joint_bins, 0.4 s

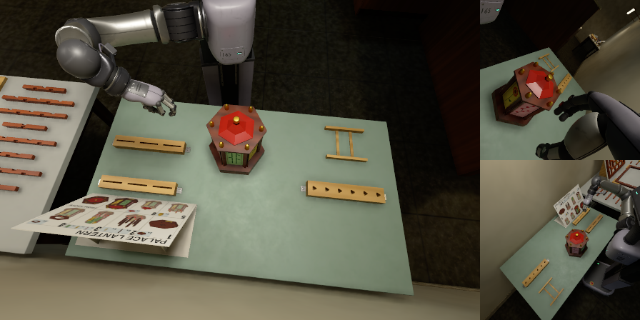R joints 118 83 91 109 -51 -88 -40, 379 -235 360, -1 1 -100, 26 97 1, 46, tips 12 10 105, 19 68 105, 5 68 106, -9 34 56. Torso joints 762. Base. Camera 747 -78 865, -35 6 -93, 15 99 1

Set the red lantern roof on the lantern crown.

done
